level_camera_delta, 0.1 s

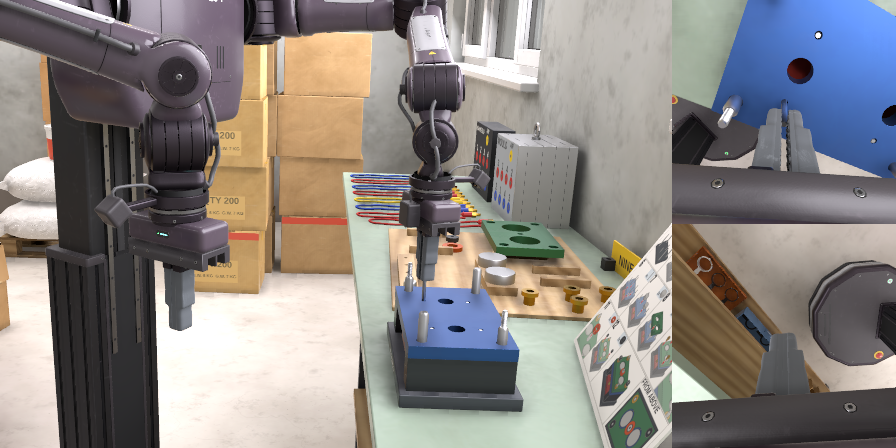R -170 325 778, 0 100 0, -86 0 52, 0. L 153 355 1069, 0 100 0, 34 0 -94, 4. Base. Camera 491, 1 26 97, 100 -3 0

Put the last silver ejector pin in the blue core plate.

R500500500500500500501 L500507499500500500496 B500500500
